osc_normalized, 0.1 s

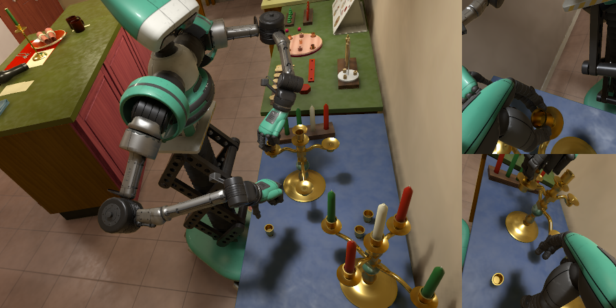R 322 -311 207, 0 0 -100, 49 87 0, 70, tips 15 4 125, 24 89 125, 6 89 125, -10 40 66, -21 39 59. L 315 -86 247, 0 3 -100, 63 78 3, 23, tips 16 -27 124, 24 -65 125, 6 -66 125, -10 -42 56, -21 -41 51. Base. Camera 503 -861 1022, -29 65 -70, 96 20 -22

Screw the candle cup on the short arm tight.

[0.000, 0.000, 0.000, 0.000, 0.000, 0.000, -0.45, 0.000, 0.000, 0.000, 0.000, 0.000, 0.000, 0.000, 0.000, 0.000, 0.000, 0.000, 0.000, 0.000, 0.000, 0.000, 0.000, 0.000, 0.000, -0.005, 0.008, -0.297, 0.82, -0.007, 0.002, -0.003, 0.000, 0.000, 0.000, 0.000, 0.000, 0.000, 0.002, -0.011, -0.003, -0.003, -0.006, 0.000, 0.000, 0.000, 0.000]
